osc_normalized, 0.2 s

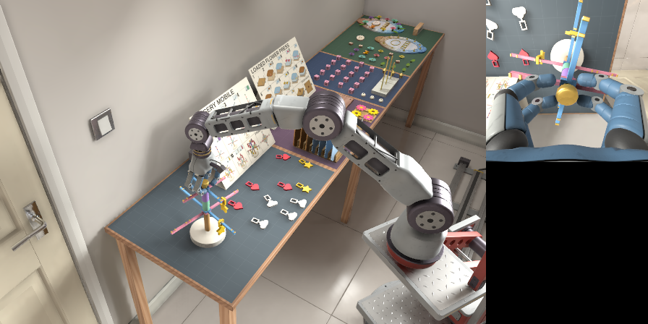R 792 -466 1020, 0 0 -100, 87 49 0, 29, tips 19 -22 131, 18 22 131, -18 22 130, -18 -23 131. Base. Camera 1164 559 2047, -34 -68 -64, -89 45 0

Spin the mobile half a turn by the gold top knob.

[0.000, 0.000, 0.000, 0.000, 0.000, 0.000, 0.70, 0.000, 0.025, 0.000, 0.000, -0.026, 0.000, 0.000, -0.028, -0.001, 0.000, 0.028, 0.005, 0.000, 0.000, 0.000]
